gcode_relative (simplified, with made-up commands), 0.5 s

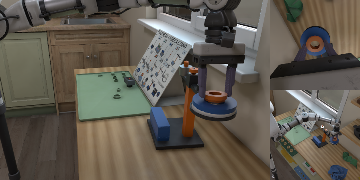R 861 -222 246, 1 -14 -99, -100 -7 0, 57. Base. Camera 630 -788 492, 5 92 -39, 100 -5 1

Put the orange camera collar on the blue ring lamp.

G91 G1 X0.2 Y1.1 Z-3.7 A1.9 B0.2 C0.0 S46.9
